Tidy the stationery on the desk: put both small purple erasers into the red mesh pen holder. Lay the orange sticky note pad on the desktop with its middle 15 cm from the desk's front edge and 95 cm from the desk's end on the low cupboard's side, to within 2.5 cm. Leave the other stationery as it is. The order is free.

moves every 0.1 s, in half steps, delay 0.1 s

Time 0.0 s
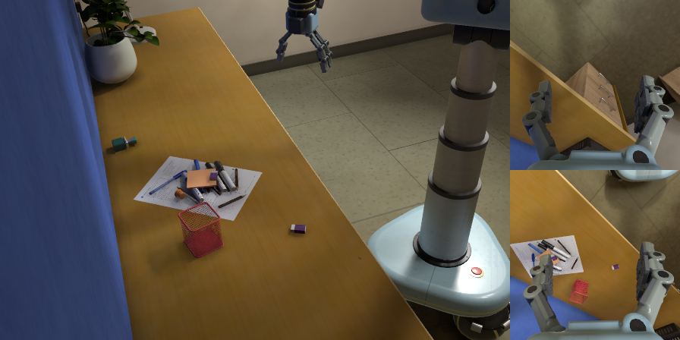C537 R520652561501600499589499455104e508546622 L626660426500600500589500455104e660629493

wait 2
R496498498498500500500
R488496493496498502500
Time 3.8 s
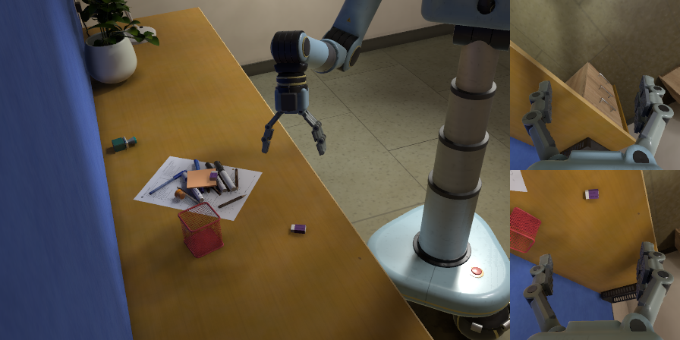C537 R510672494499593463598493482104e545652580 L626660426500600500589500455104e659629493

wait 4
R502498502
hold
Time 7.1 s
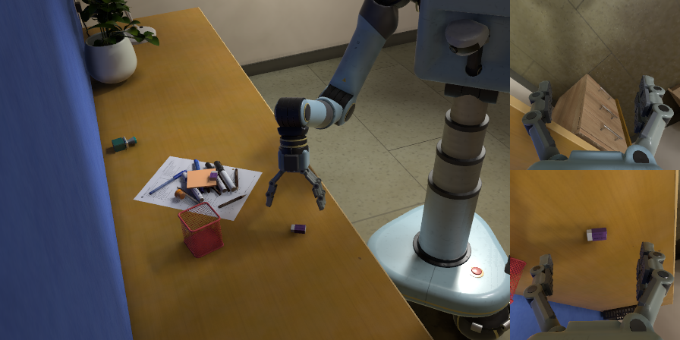C537 R510712494499593463598493482104e543694580 L626708426502600504589500455104e659674492

R502506498500498500460
R504514494500498500460
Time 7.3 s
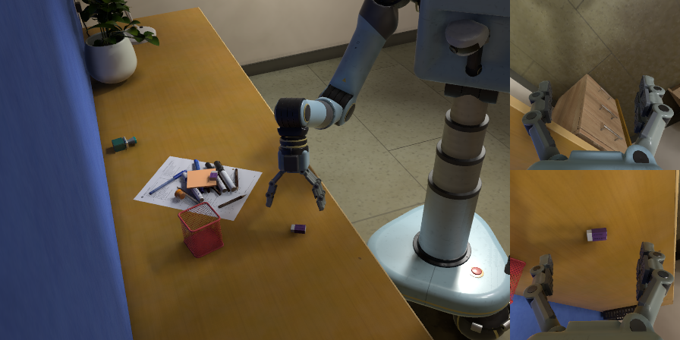C537 R510712494499593463598493482104e543694580 L626708426502600504589500455104e659674492

R505526490500498500460
R505534486500498500460
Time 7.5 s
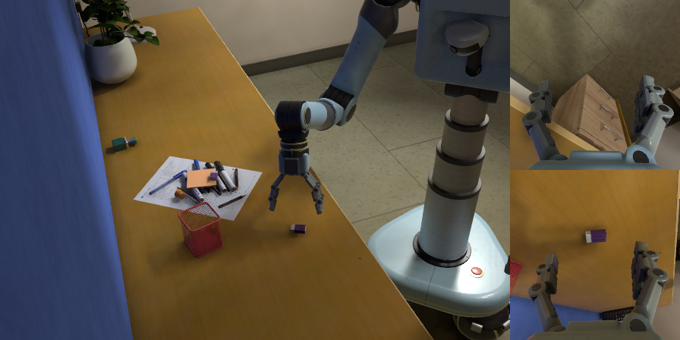C537 R510714493500593463598493483088e544694579 L626708426502600504589500455104e659674492

R505536486500498500470
R503532490
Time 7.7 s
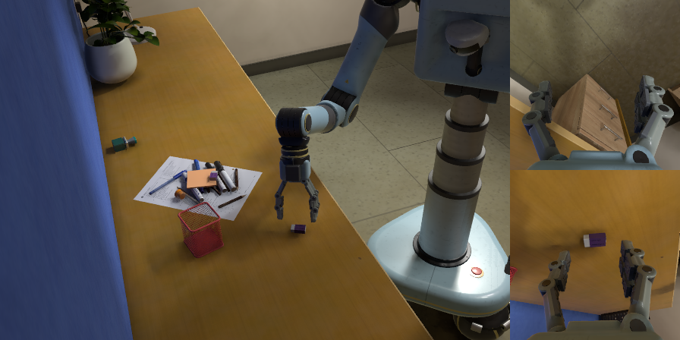C537 R511719491500593463598493484053e546695578 L626708426502600504589500455104e659674492

R502528494
R502524496
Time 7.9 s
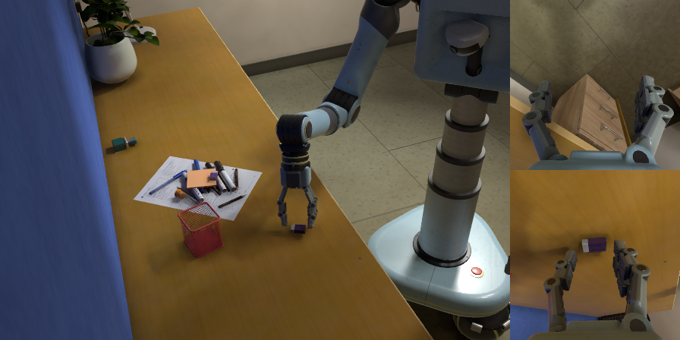C537 R511723490500593463598493484051e547696578 L626708426502600504589500455104e659674492

R500516496
R500510498
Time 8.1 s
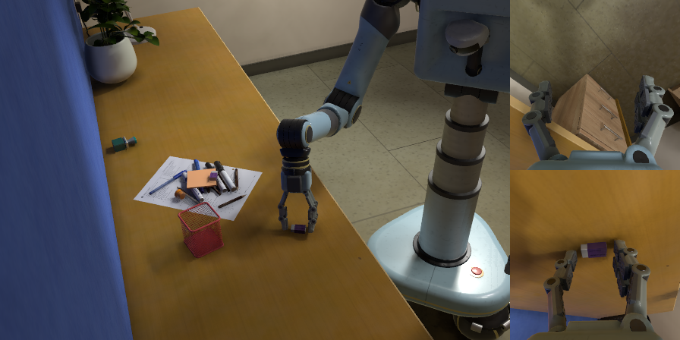C537 R511725490500593463598493484051e547696578 L626708426502600504589500455104e659674492

hold
R500504500
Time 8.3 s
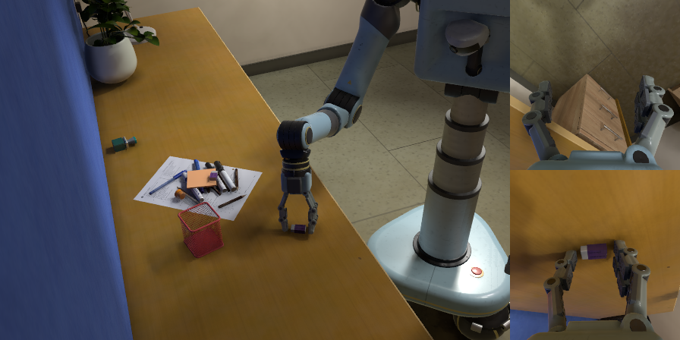C537 R511725490500593463598493484051e547696578 L626708426502600504589500455104e659674492

R500504500500500502460
R498504500500500502460
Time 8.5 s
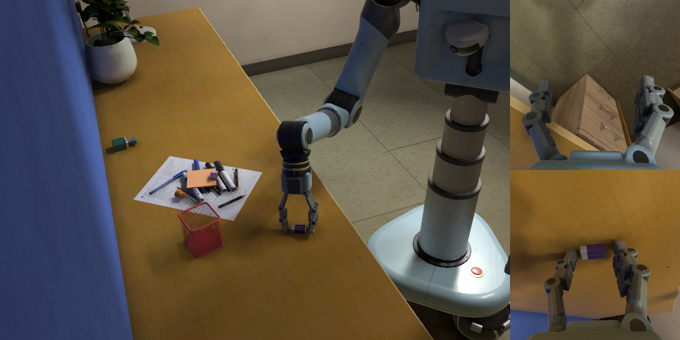C537 R511725490500593463598493484051e548696578 L627708426502600504589500455104e659674492

R498504500500500502460
hold
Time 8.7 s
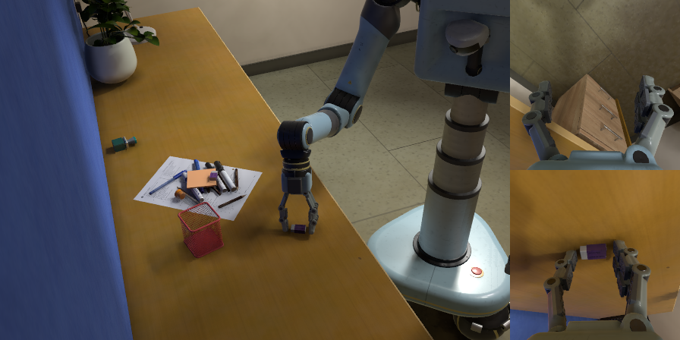C537 R511725490500593463599493484051e548696578 L627708426502600504589500455104e659674492

hold
hold
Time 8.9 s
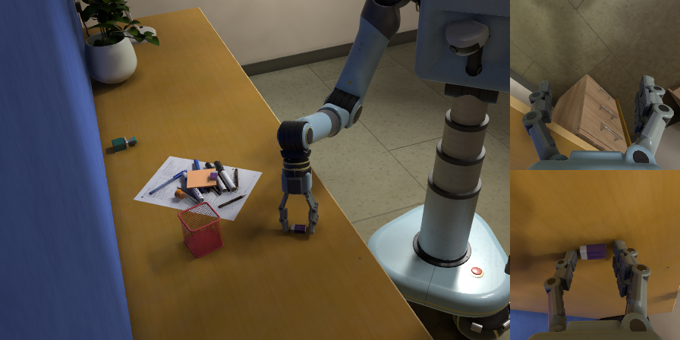C537 R512725490501593463599493484045e548696578 L627708426502600504589500455104e659674492

R494504500500502502460
R496506500500502502490
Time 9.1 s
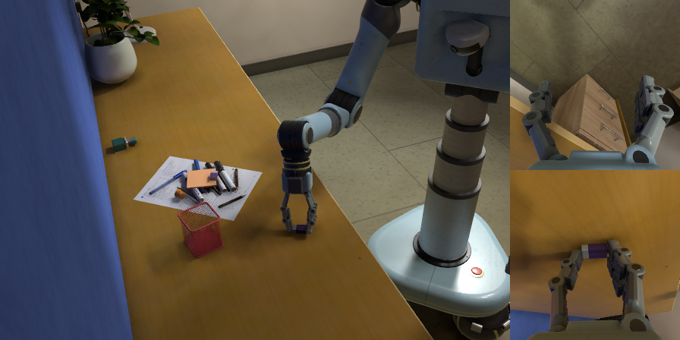C537 R512725490501593463598493484035e548696578 L627708426502600504589500455104e659674492

R496506502500500502490 L500500500
R496506502500500502490
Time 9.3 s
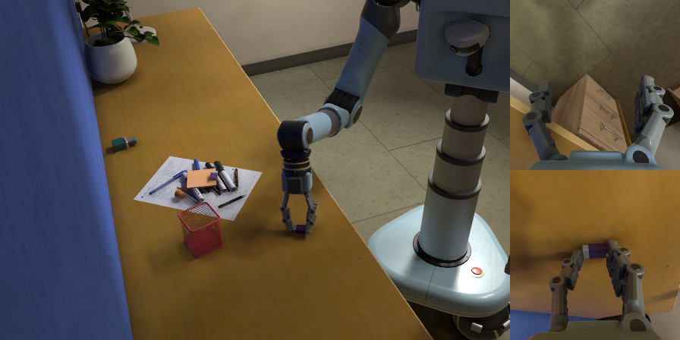C537 R512725490501593463598493484033e548696578 L627708426502600504589500455104e659674492

R496506502500500502490
hold
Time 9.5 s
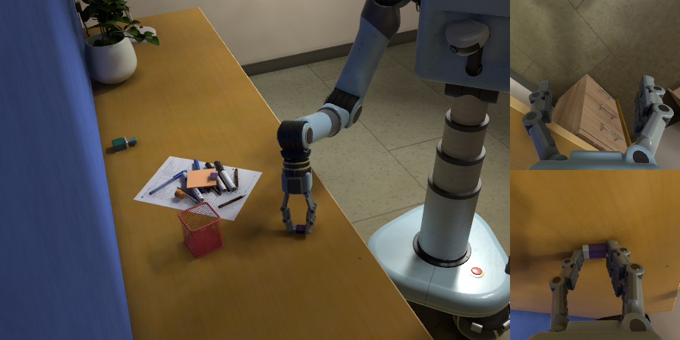C537 R512725490501593462598492484032e547696578 L627708426502600504589500455104e659674492

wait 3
R496498502 L498498500
R496486504500502504500
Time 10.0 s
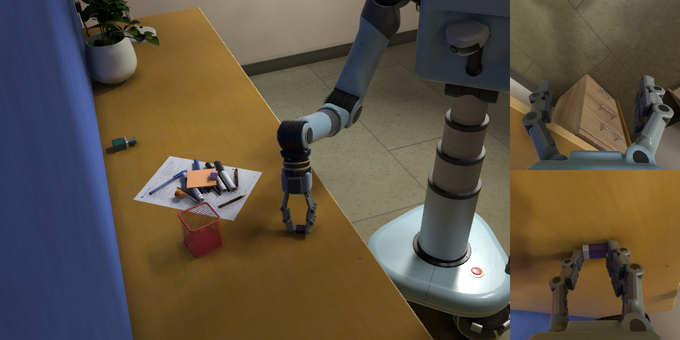C537 R512725490501593462598492484032e547696578 L627708426502600504589500455104e659674492

R496464504500504504500
R490444505500506502500
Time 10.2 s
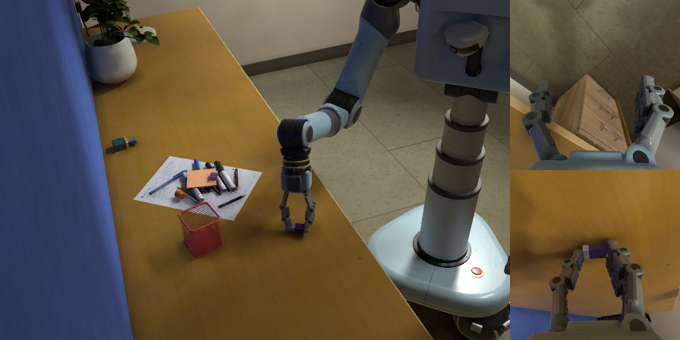C537 R511721490498593462598494482032e547696578 L626708426502600505589500455104e659674492

R466436502500508504500
R440440496500510504500
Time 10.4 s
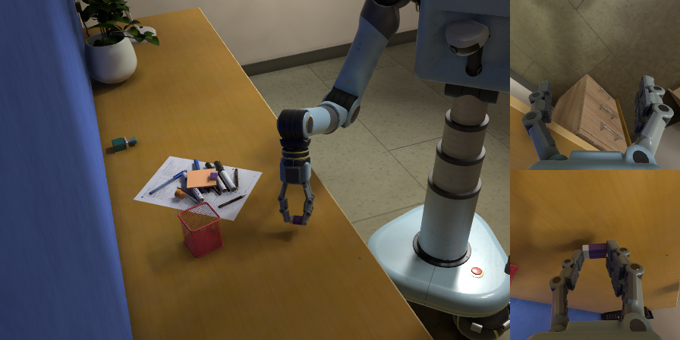C537 R508714490496592462598496480032e544694577 L627708426502600504589500455104e659674492

R422446491500512506500
R415450488497514508500
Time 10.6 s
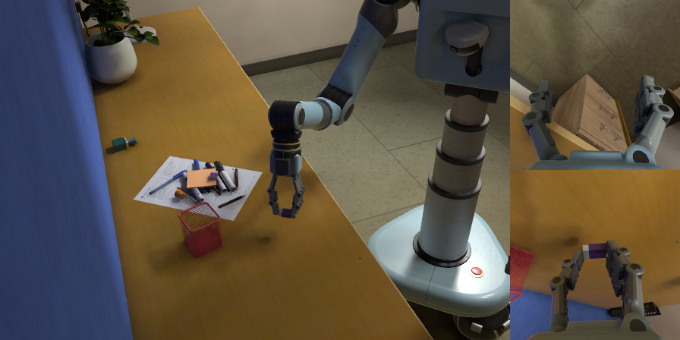C537 R499709489493592462597497475032e539689574 L626708426502600504589500455104e659674492

R409452488497516508500
R409452488499516508500
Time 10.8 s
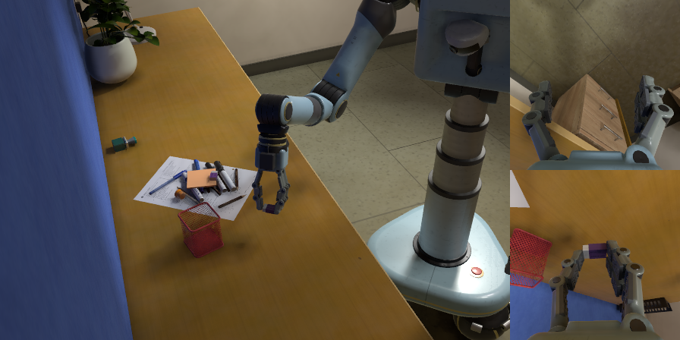C537 R489703488489592462595499470032e534684572 L627708426502600504589500455104e659674492

R409452488501514508500
R408454490501514510500
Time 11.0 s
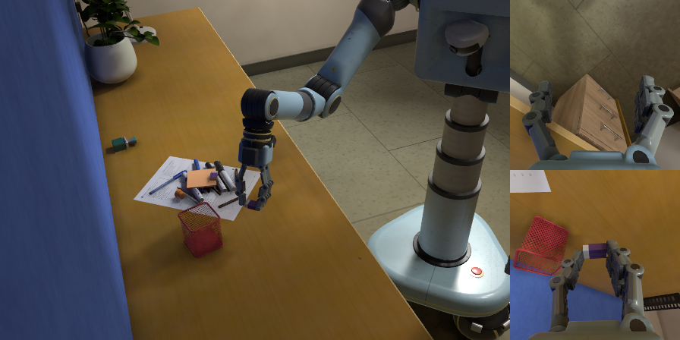C537 R479698486485592464594502465032e530678568 L626708426502600504589500455104e659674492

R412462490499514510500
R418472490501514508500
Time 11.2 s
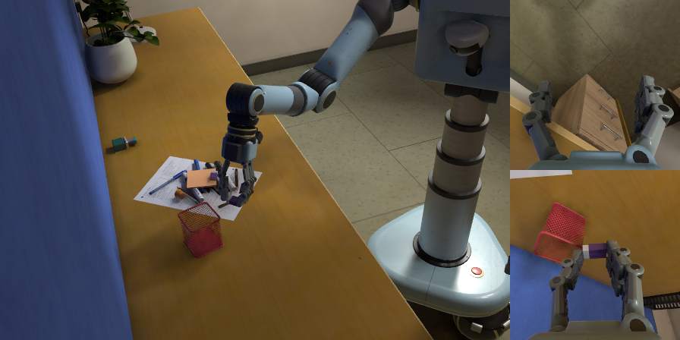C537 R470694485480591465592505460032e526671565 L626708426502600504589500455104e659674492

R428486491501512508500
R438498492501510508500
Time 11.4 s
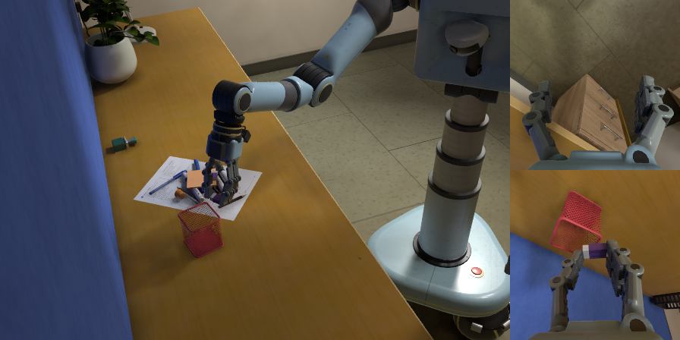C537 R463693484478591466590506457032e525668563 L626708426502600504589500455104e659674492

R452508495500508506500
R466512498500506506500
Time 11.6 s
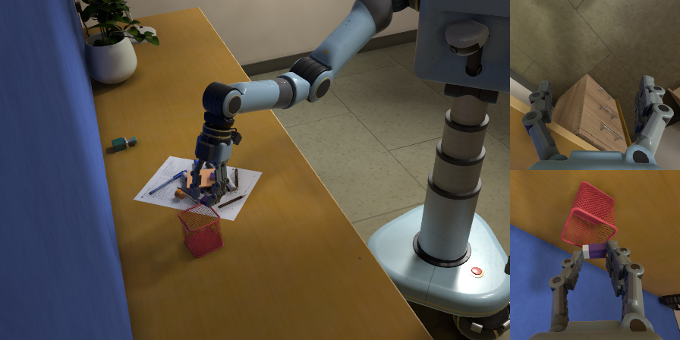C537 R457693484474591468588508454032e523662560 L626708426502600504589500455104e659674492

R478512499500504504500
R488508499
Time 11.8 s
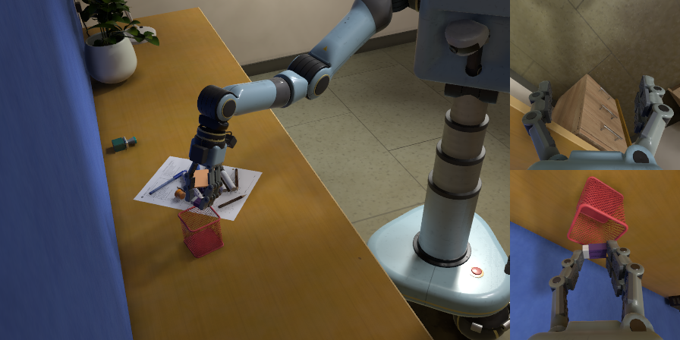C537 R454695483472591468587510452032e523660559 L626708426502600504589500455104e659674492

R496502500
hold
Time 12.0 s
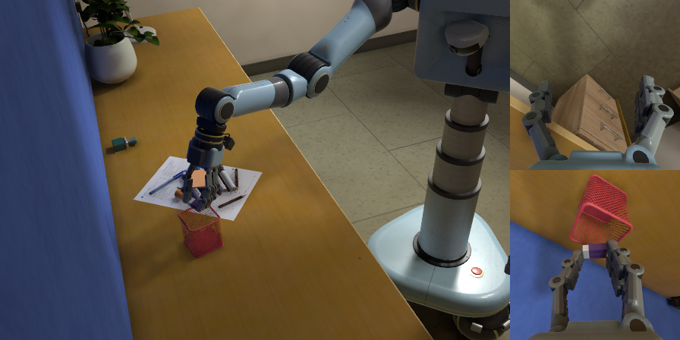C537 R453695483472591468587510451032e522659559 L626708426502600504589500455104e659674492

R500500500
hold
hold
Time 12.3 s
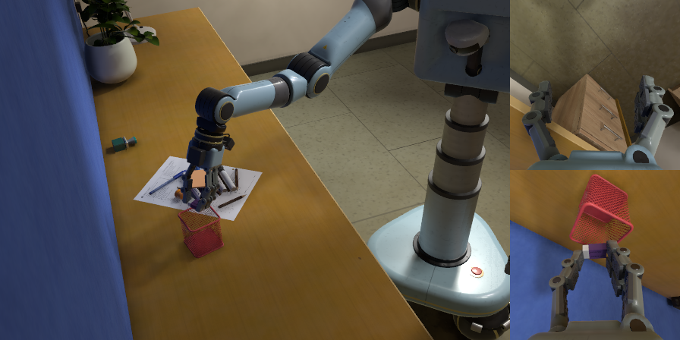C537 R452695483472591468587510451032e522659559 L626708426502600504589500455104e659674492

R502508500
R502518500
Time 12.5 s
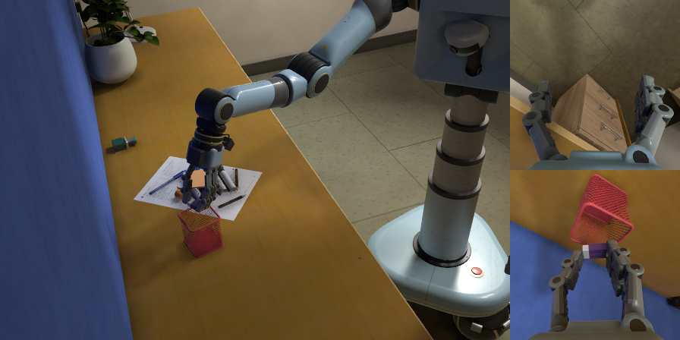C537 R452695483472590468587510451032e522658559 L626708426502600504589500455104e659674492

R500526500502502500500
R500530500
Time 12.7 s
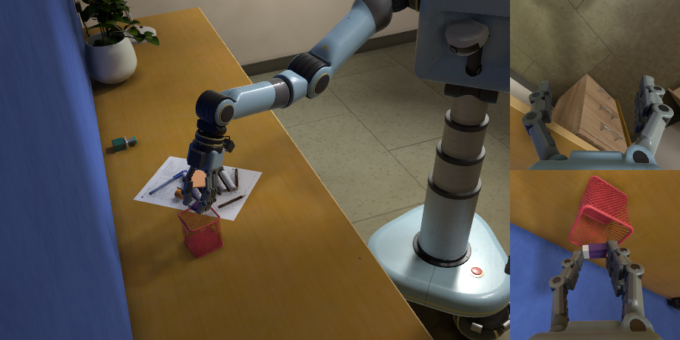C537 R453697483472591468587510451032e523659559 L626708426502600504589500455104e659674492

R500524498
R500516500
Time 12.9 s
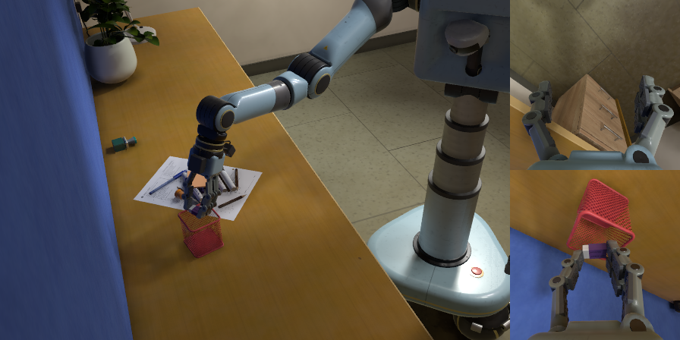C537 R452701483472591469586510451032e523659558 L626708426502600504589500455104e659674492

hold
R502500502
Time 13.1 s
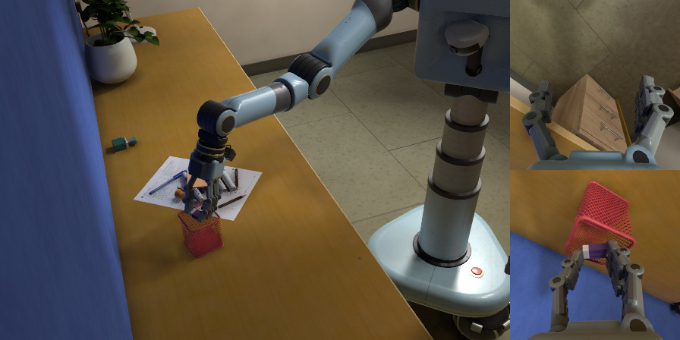C537 R452703483472591469586510451032e523659558 L626708426502600504589500455104e659674492

hold
hold
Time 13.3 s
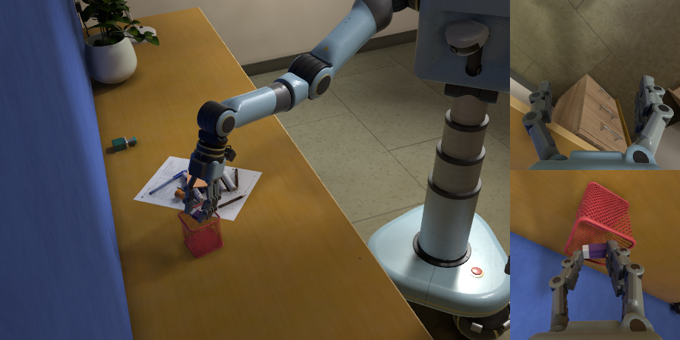C537 R453703483471591469586510451032e523660558 L626708426502600504589500455104e659674492

R500498502500500500510
R500498502500500500509
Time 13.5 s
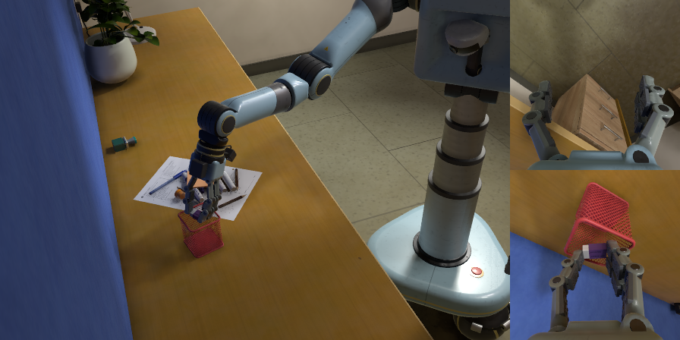C537 R453703483472591469586510451032e523660558 L626708426502600504589500455104e659674492

hold
hold
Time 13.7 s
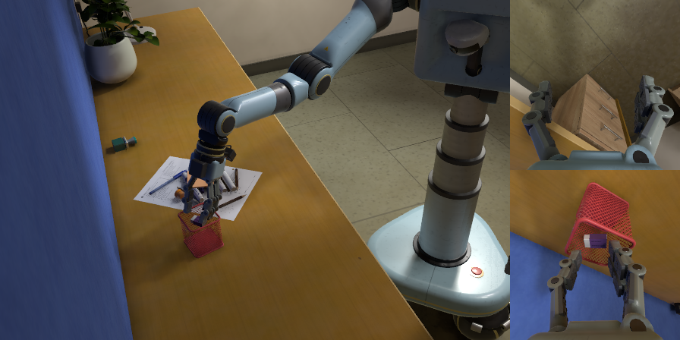C537 R452703483472591469586510451042e523660558 L626708426502600504589500455104e659674492

R500498500
R500490500
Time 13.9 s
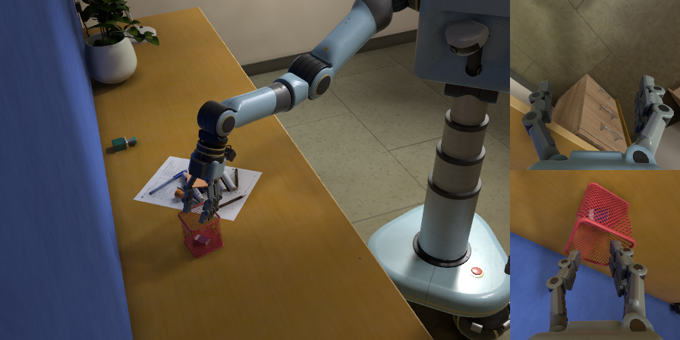C537 R452703483472591469586510451042e523659558 L626708426502600504589500455104e659674492

R502480500500498500500
R504462504498496500500
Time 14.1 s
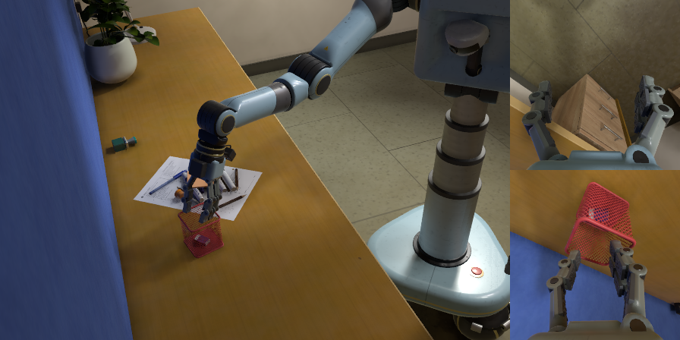C537 R452702483472591469586510451042e523659558 L626708426502600504589500455104e659674492

R503452512498494498493
R505464540498488496500
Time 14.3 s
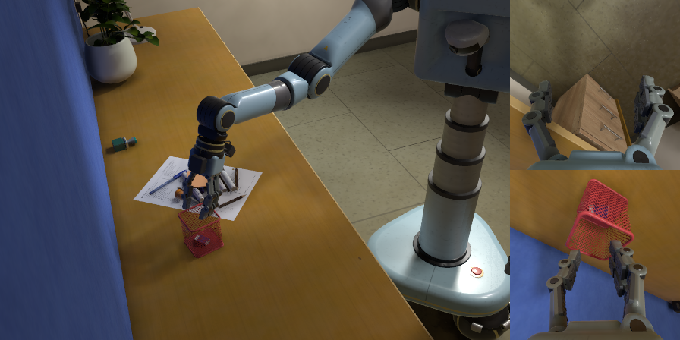C537 R453697483472591468587510452042e522659560 L626708426502600505589500455104e659674492

R507486569498484494500
R506508591499482492500
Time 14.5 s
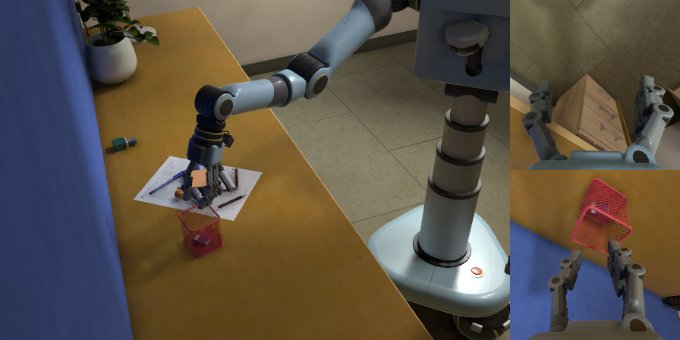C537 R453694486474591467589509455034e521661562 L627708426502600505589500455104e659674492

R506518597499480490500
R507522599499480490500
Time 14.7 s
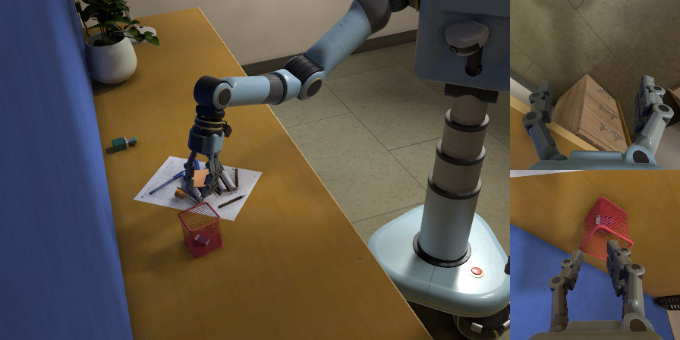C537 R454695499480591464593506463035e517669577 L626708426502600505589500455104e659674492

R507522599499480490500
R507522601501480490500
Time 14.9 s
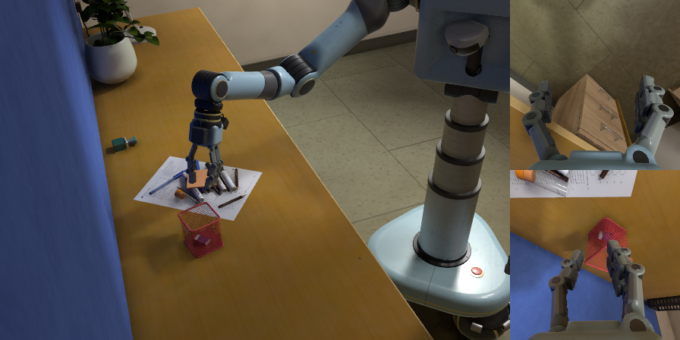C537 R454697506484591463595504468035e515670583 L626708426502600505589500455104e659674492

R507522599503480490500
R506520591503482492500
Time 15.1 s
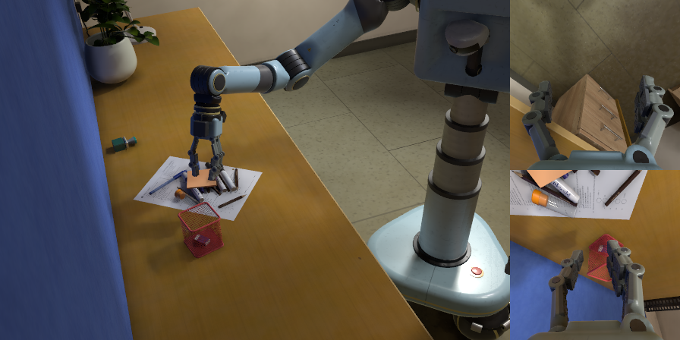C537 R455700520491592462597500477034e511671601 L626708426502600505589500455104e659674492

R504518582501484492500
R505516573501486492500
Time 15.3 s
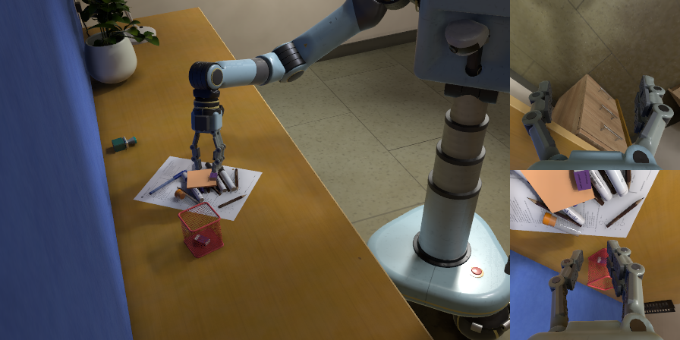C537 R456702527494592462598499481035e511670606 L626708426502600505589500455104e659674492

R506514563502488494500
R505510550502490496500
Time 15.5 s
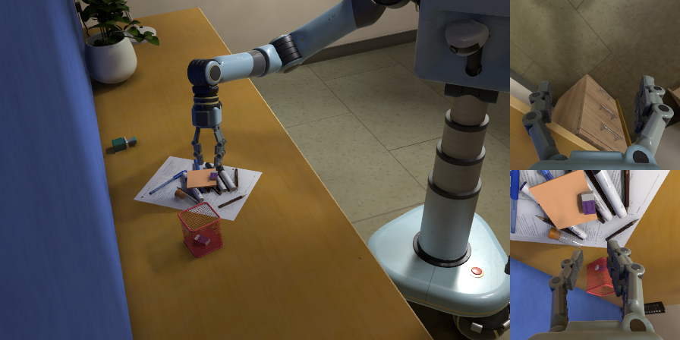C537 R456704536499593462599496488035e509667618 L626708426502600505589500455104e659674492

R501508538500492496500
R502504526500494496500
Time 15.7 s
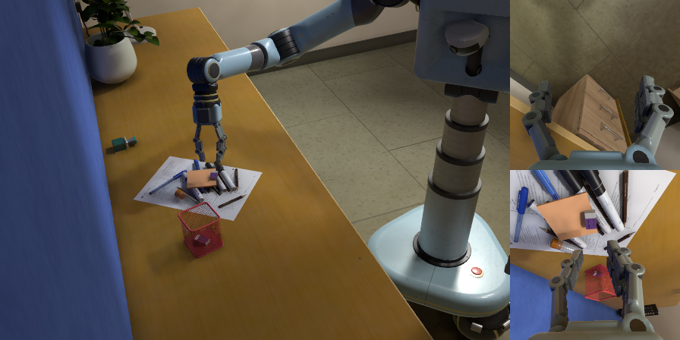C537 R457705540501593463599495490035e509665621 L626708426502600505589500455104e659674492

R503502516
R501500508
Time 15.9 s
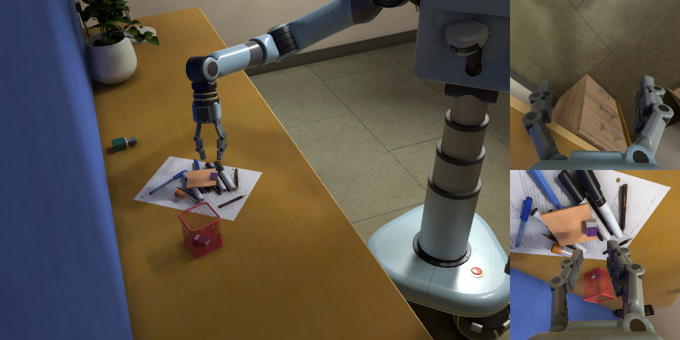C537 R457706544503593463600494493035e508663624 L626708426502600505589500455104e659674492

hold
hold
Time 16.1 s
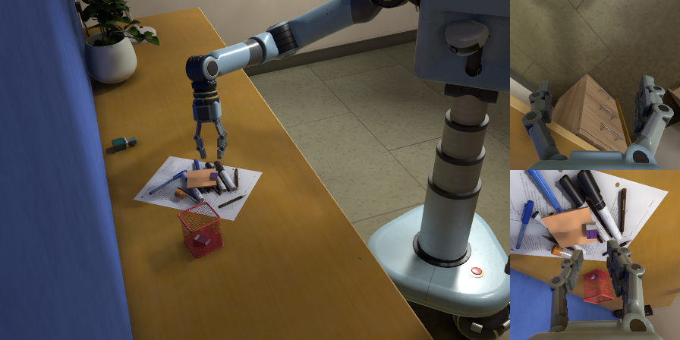C537 R457706544503593463600494493035e508663625 L626708426502600504589500455104e659674492

R500506500
R498516498
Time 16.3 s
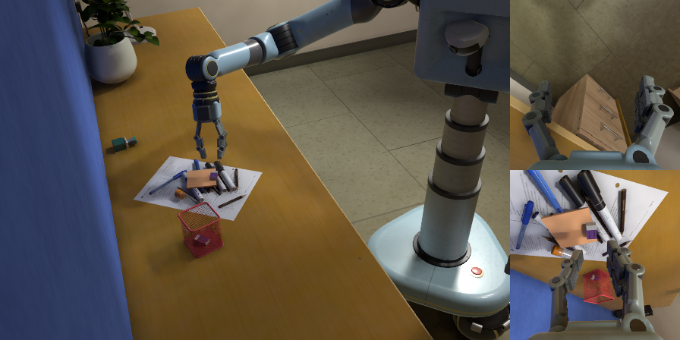C537 R457706544503593463600494493034e508663624 L626708426502600504589500455104e659674492

R498528494500498500500
R497536490
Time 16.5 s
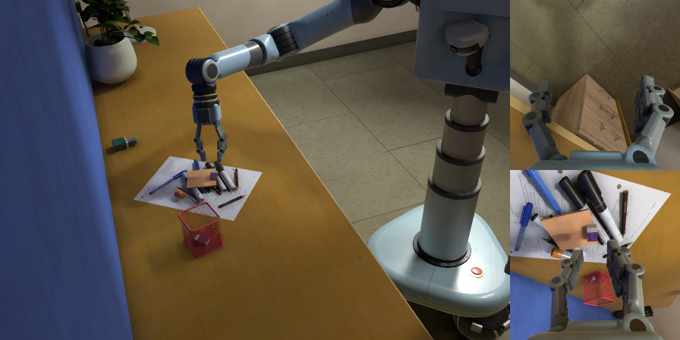C537 R456709544504593463600494494034e509665623 L626708426502600504589500455104e659674492

R499538490
R501534492
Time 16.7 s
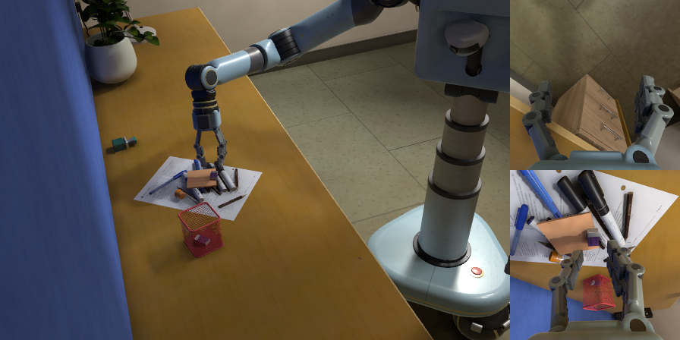C537 R456713543504593463600493494034e509667621 L626708426502600504589500455104e659674492

R500528494
R500524494
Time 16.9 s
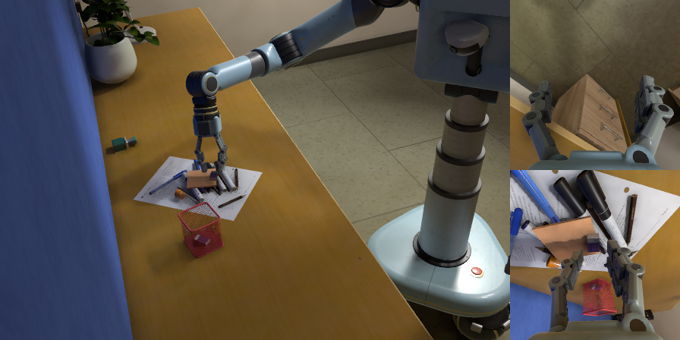C537 R456717542504593463600493494035e511670619 L626708426502600504589500455104e659674492

R500518496
R500512498
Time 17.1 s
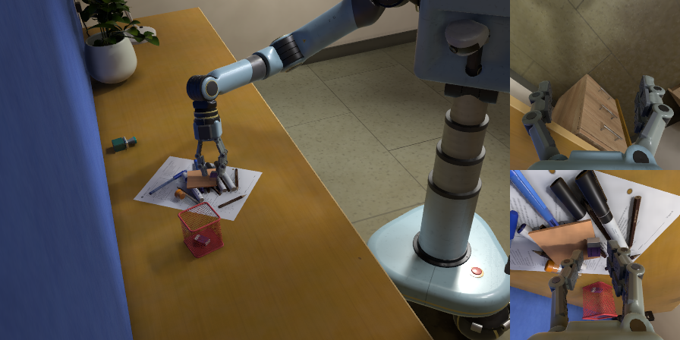C537 R456719541504593463600494494035e511671618 L626708426502600504589500455104e659674492

hold
hold
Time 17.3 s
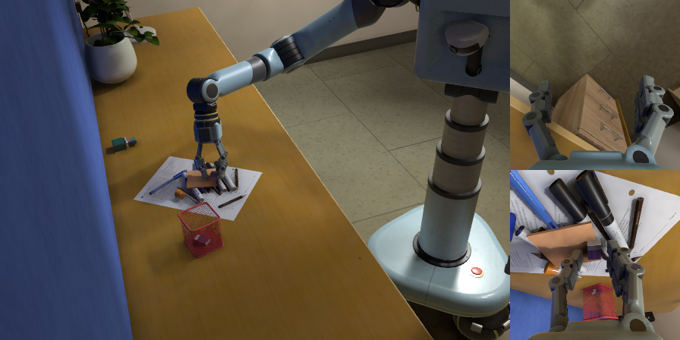C537 R456720541504593463600494494035e512671618 L626708426502600504589500455104e659674492

R502498500500500500466
hold
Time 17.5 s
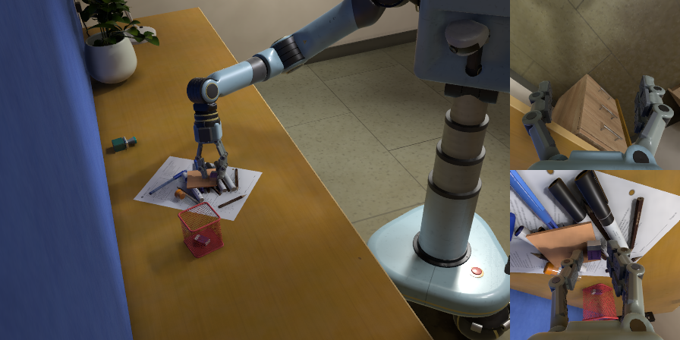C537 R456720541504593463600494494032e512671618 L626708426502600504589500455104e659674492

hold
hold
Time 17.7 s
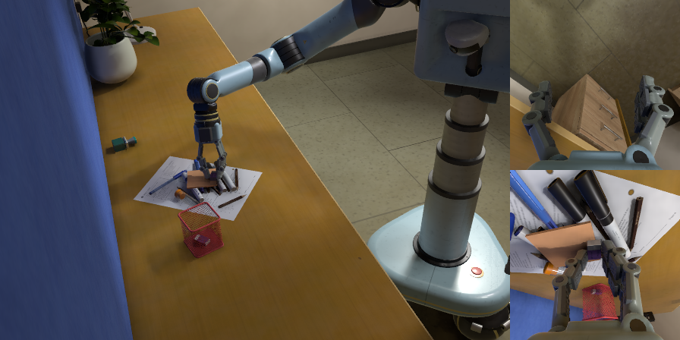C537 R456720541504593463600494494019e512671618 L626708426502600504589500455104e659674492

hold
hold
